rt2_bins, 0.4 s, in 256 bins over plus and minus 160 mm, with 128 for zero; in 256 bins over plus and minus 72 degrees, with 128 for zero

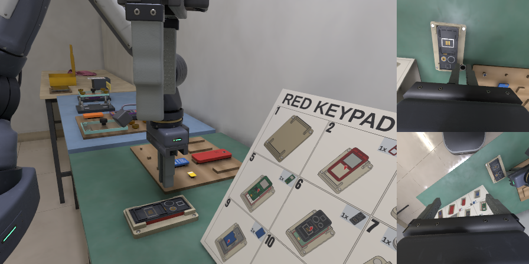R 444 -43 287, 0 0 -100, 0 100 0, 110. L 420 202 60, 0 0 -100, -47 88 0, 15. Base. Camera 481 -317 336, 1 95 -31, 100 0 3

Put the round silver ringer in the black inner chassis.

0 128 128 128 128 128 128 0 136 106 118 128 128 128 229 128 128 128
